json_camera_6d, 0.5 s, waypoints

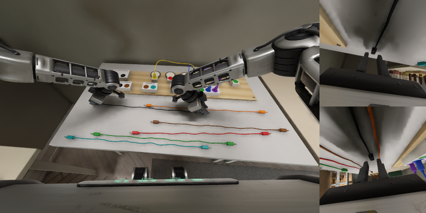R 221 15 516, 70 46 54, 10 -81 57, 25. L -339 -32 549, -71 34 62, -10 82 -57, 25. Base. Head -1 55. Camera 464, 0 -57 -82
{"right": {"position": [0.221, 0.015, 0.516], "rotation": [-0.702, 0.348, 0.621, 0.102, -0.814, 0.572], "gripper": 0.025}, "left": {"position": [-0.339, -0.032, 0.549], "rotation": [0.701, 0.466, 0.539, -0.103, 0.815, -0.570], "gripper": 0.025}, "base": [0.000, 0.000, 0.000], "head": [-0.014, 0.961]}

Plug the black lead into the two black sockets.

{"right": {"position": [0.221, 0.025, 0.531], "rotation": [-0.702, 0.347, 0.622, 0.103, -0.815, 0.571], "gripper": 0.017}, "left": {"position": [-0.339, -0.021, 0.564], "rotation": [0.701, 0.466, 0.540, -0.103, 0.816, -0.569], "gripper": 0.017}, "base": [0.000, 0.000, 0.000], "head": [-0.014, 0.960]}
